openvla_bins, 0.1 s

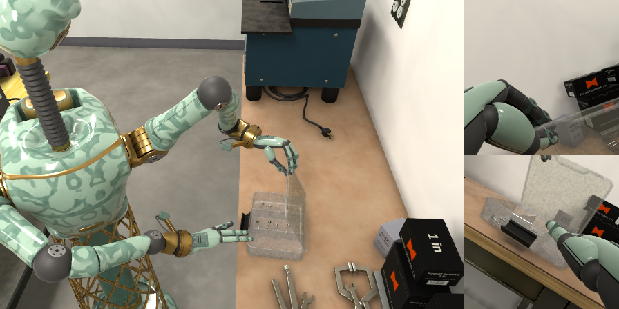R -30 234 1001, 37 39 84, 92 -26 -29, 24, tips 47 87 63, 22 118 84, 4 128 86. L 143 41 963, 44 90 1, -82 40 40, 0, tips 13 -33 104, 17 -44 105, 3 -45 104. Camera 856, 0 -73 -68

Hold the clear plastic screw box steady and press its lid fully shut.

128 128 128 128 128 128 69 128 128 128 128 128 128 128 128 128 116 134 136 134 144 132 0 128 128 128 128 128 128 128 128 128
